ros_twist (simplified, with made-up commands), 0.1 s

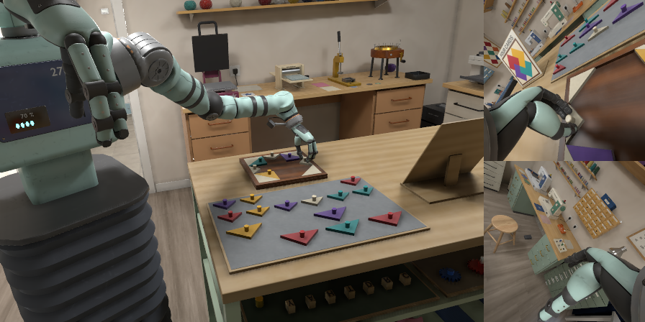R 503 -43 442, 0 0 -100, 100 0 0, 81, tips 13 -10 103, 18 89 104, 3 90 105. L 53 753 33, 0 0 -100, -99 -16 0, 17, tips 12 -24 105, 20 -54 106, 5 -54 105. Base. Camera 829 -135 522, -73 57 -39, 64 77 -6

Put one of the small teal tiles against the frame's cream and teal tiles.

right_twist: {linear: {x: 0.000, y: 0.000, z: 0.000}, angular: {x: 0.00, y: 0.00, z: 0.00}}
right_gripper: {position: 0.081}
right_thumb: {thumb_x: 0.000, thumb_y: 0.000, thumb_z: 0.000}
right_index: {index_x: 0.000, index_y: 0.000, index_z: 0.000}
right_middle: {middle_x: 0.000, middle_y: 0.000, middle_z: 0.000}
left_twist: {linear: {x: 0.001, y: 0.001, z: 0.061}, angular: {x: 0.00, y: 0.00, z: 0.00}}
left_gripper: {position: 0.017}
left_thumb: {thumb_x: 0.000, thumb_y: 0.000, thumb_z: 0.000}
left_index: {index_x: 0.000, index_y: 0.000, index_z: 0.000}
left_middle: {middle_x: 0.000, middle_y: 0.000, middle_z: 0.000}
cmd_vel: {linear: {x: 0.000, y: 0.000}, angular: {z: 0.00}}
